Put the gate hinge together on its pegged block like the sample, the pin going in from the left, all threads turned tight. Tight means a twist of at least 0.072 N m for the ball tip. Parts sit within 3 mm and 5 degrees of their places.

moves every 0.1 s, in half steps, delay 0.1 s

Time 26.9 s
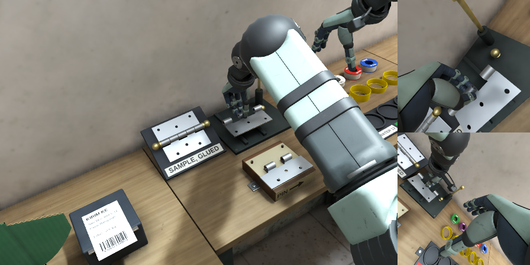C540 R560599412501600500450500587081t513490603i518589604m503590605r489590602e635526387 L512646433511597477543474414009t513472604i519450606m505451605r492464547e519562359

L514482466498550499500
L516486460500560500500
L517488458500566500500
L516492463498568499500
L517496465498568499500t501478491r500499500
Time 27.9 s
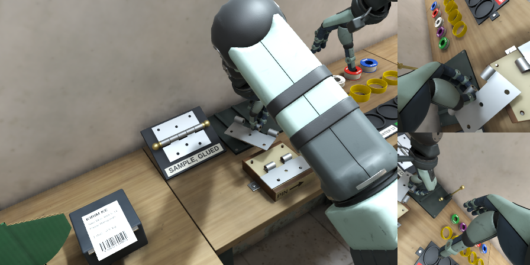C540 R560599411501600500450500587081t513490603i518589604m503590605r489590602e635526387 L520642414482597481435474429009t512472604i519451605m505451605r492463547e510550347

L516498463500568500500
L514498466500568500500
L513500468499570502500
L514500466500570500500
L514500466500568500500
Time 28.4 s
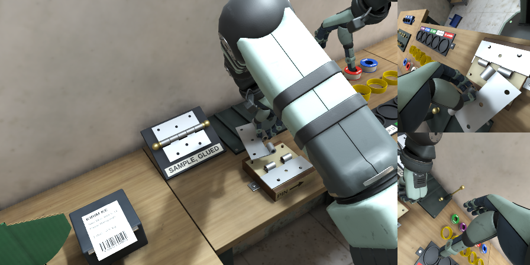C540 R560599411501600500450500587081t513490603i518589604m503590605r489590602e635526387 L523642405474597496405474485009t512472604i519451605m505451605r492463547e512548347

L512500465500568500500
L511500466500568500500
L511500466499568502500
L513500468499568502500
L512500469500566500500
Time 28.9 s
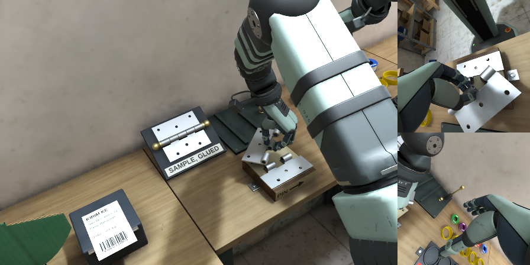C540 R560599411501600500450500587081t513490603i518589604m503590605r489590602e635526387 L526642397477597512415474547009t512472604i519451605m505451605r492463547e522545350

L508502471500560500500
L505508479500550500500
L505512486500540500500
L501510491500528500500e516506509
L501506496502518501500e502504504
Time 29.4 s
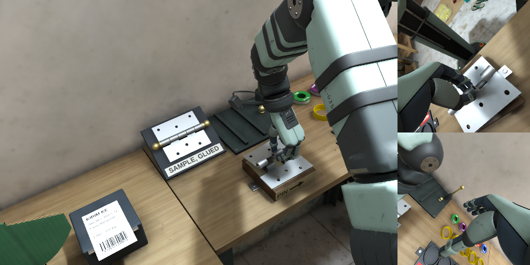C540 R560599411501600500450500587081t513490603i518589604m503590605r489590602e635526387 L529645392486597521447474581009t512473604i519451605m505451605r492463547e534543353

L501502496
hold
L501496498500500500500
hold
L501498498
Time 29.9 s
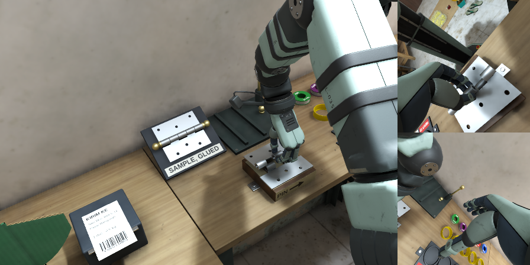C540 R560599411501600500450500587081t513490603i518589604m503590605r489590602e635526388 L529646392487597522452474584009t512473604i519451605m505451605r492463547e534543353

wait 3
L502500497
L502502497502500501500
L502504497
L501504498
L501506498
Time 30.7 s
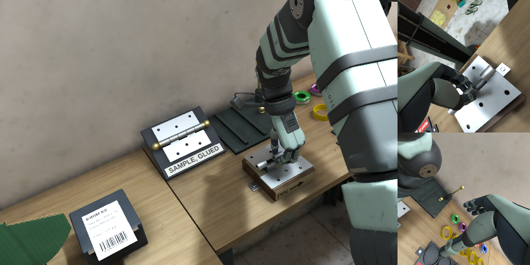C540 R560599411501600500450500587081t513490603i518589604m503590605r489590602e635526387 L529647392487596523452474584009t512473604i519451605m505451605r492463547e535544353

L500506497
L501506496
L502506497
L501504498
L500504497
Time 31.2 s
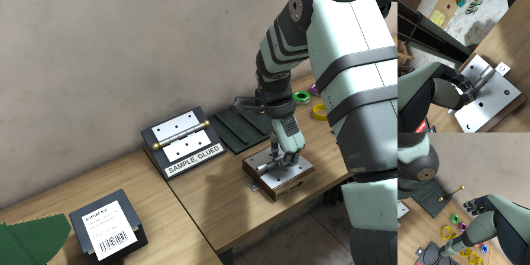C540 R560599411501600500450500587081t513490603i518589604m503590605r489590602e635526388 L529649391487596523452474584009t512473604i519451605m505451605r492463547e535545354

L500502497
L501500498
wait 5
L501500498
hold
L501498498
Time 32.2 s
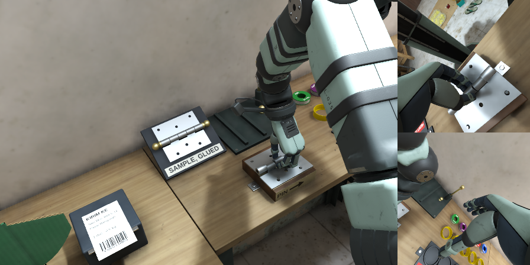C540 R560599411501600500450500587081t513490603i518589604m503590605r489590602e635526388 L529650392486596523452474584009t512473604i519451605m505451605r492463547e535546355

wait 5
L501496498t502481493i499510496m500508497
Lt500492498i500504499m500503499
Lt500501500i499500500m499500500
L500494497i499499500m500499500
L500488497
L500482497t500500499i500499500m500499500
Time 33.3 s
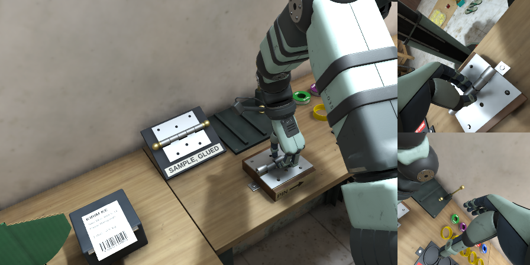C540 R560599411501600500450500587081t513490603i518589604m503590605r489590602e635526388 L529649392487596523452474584013t512475604i519449606m505449605r492463547e535546355

L501476498t500502500i500498500m500498500
L501470498501498498500t500504500i501494500m500495500r500501504
L500460510509492494500
L498452523520488489500r500501504
L498446535530482485500r500501504
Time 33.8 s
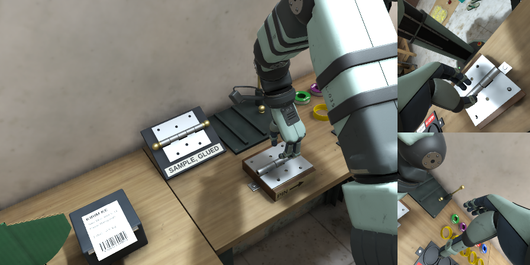C540 R560599411501600500450500587081t513490603i518589604m503590605r489590602e635526388 L529640394488596527448471580020t512477604i519444606m505445605r492464550e533541351

L499444546539476479500m500499500r500501504
L507458556547472474500r500501504
L515474562553470474500
L520484565554468472500
L521486568555468470500
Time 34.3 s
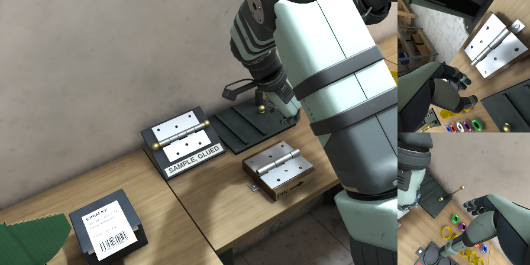C540 R560599411501600500450500587081t513490603i518589604m503590605r489590602e635526388 L531629410496578563424457548022t512478604i520443606m505443605r492466555e520536340

L521486568555468470500
L523486568555468470500e450542509
L525486569557468471500e455556519
L522488569556468473500
L519492567553470474500
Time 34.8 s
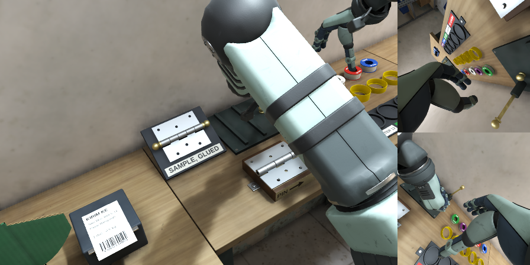C540 R560599411501600500450500587081t513490603i518589604m503590605r489590602e635526388 L536624431488538592405469500022t512478604i520443606m505443605r492466556e507545341

L514498564550472474500
L503510556542476478500
L494518547534480483500
L492518536525484486500e517570539
L494514523517488490500e529542532
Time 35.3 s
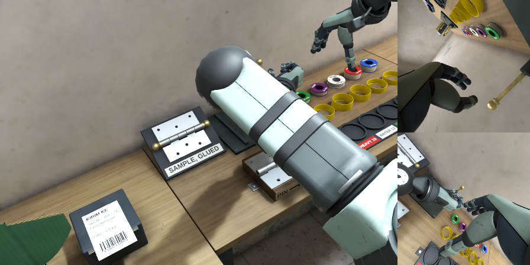C540 R560599411501600500450500587081t513490603i518589604m503590605r489590602e635526387 L536625447469505595405495470022t512478604i520443606m505443605r492466556e503569352

L500506510511494495500
hold
hold
hold
Lt499510500i498503500m498503500
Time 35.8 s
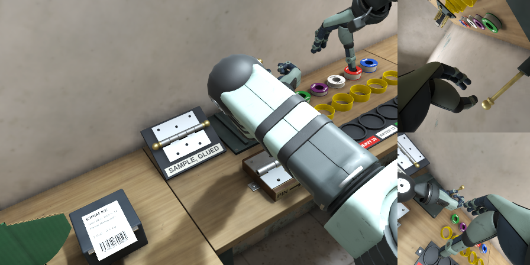C540 R560599411501600500450500587081t513490603i518589604m503590605r489590602e635526387 L535626449466500594406500466022t512478604i520443606m505443605r492466556e506574356

Lt499514500i499507498m499506497
Lt499512500m499506497
Li500507498m500506497
Li499506498m500505498
Li499506497m500505498
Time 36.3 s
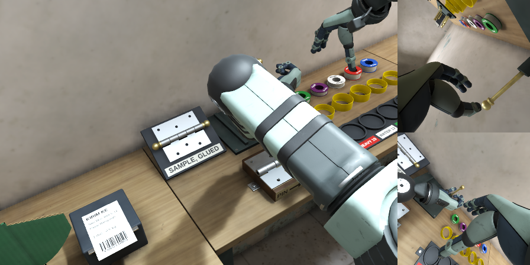C540 R560599411501600500450500587081t513490603i518589604m503590605r489590602e635526387 L535626449466500594406500466027t511491604i518452604m504451602r492466556e506574356

Li499506497m500505498
Li500506497m500504498
Li500505498m500504499
Li500505498m500504499
Li499504498m500504498
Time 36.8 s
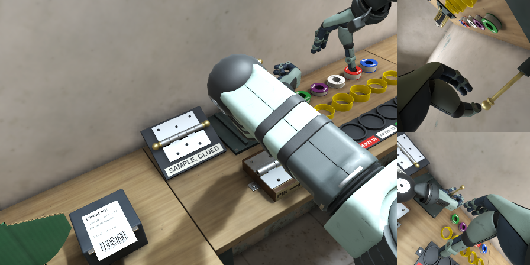C540 R560599411501600500450500587081t513490603i518589604m503590605r489590602e635526387 L535626449466500594406500466020t511492604i518461599m504458599r492466556e506574356

Li499504498m501504498
hold
L495504504
L490510510500502500500m500501500
L490518518
